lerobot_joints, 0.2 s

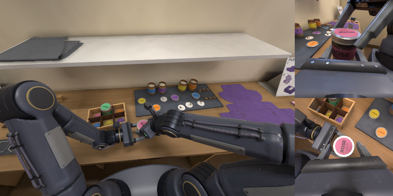R joints -17 -5 24 137 -27 26 19, 314 -29 158, 46 39 -80, 65 -76 0, 82. L joints -10 37 -9 140 100 67 2, 318 -36 103, 15 -98 -14, -99 -16 0, 66. Torso joints 420. Base. Head -8 46. Camera 51 -11 635, 68 -9 -73, -13 -99 0
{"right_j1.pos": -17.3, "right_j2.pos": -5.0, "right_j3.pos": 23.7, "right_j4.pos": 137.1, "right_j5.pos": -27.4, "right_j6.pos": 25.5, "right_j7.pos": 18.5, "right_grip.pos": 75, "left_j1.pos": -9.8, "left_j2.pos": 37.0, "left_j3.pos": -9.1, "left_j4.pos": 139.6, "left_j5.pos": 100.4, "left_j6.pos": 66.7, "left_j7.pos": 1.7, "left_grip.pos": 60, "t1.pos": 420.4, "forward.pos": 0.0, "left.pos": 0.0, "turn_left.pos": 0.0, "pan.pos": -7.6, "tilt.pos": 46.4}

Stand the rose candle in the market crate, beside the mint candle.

{"right_j1.pos": -18.5, "right_j2.pos": -5.7, "right_j3.pos": 19.4, "right_j4.pos": 137.5, "right_j5.pos": -19.0, "right_j6.pos": 23.1, "right_j7.pos": 4.3, "right_grip.pos": 38, "left_j1.pos": -9.8, "left_j2.pos": 37.0, "left_j3.pos": -9.1, "left_j4.pos": 139.7, "left_j5.pos": 100.5, "left_j6.pos": 66.7, "left_j7.pos": 1.7, "left_grip.pos": 51, "t1.pos": 420.6, "forward.pos": -0.2, "left.pos": -0.1, "turn_left.pos": 0.0, "pan.pos": -7.5, "tilt.pos": 46.4}
